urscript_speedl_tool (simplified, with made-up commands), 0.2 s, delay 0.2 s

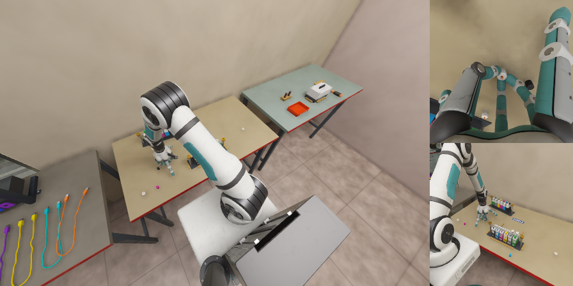R -312 838 445, 0 100 0, -97 0 -23, 13, tips 0 -15 146, 103 -34 138, 9 12 147, -8 11 147, -106 -35 135. Base. Camera 861, 0 82 58, 100 0 0

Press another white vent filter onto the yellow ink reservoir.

speedl(in_tool([-0.007, -0.088, -0.115, 0.00, 0.00, 0.00]), a=5)
rq_move(255)
set_thumb([0.000, 0.000, 0.000])
set_index([-0.016, 0.004, 0.011])
set_middle([0.000, 0.000, 0.000])
set_ring([-0.001, -0.007, -0.002])
set_little([0.016, 0.005, 0.009])
set_base([0.000, 0.000, 0.00])
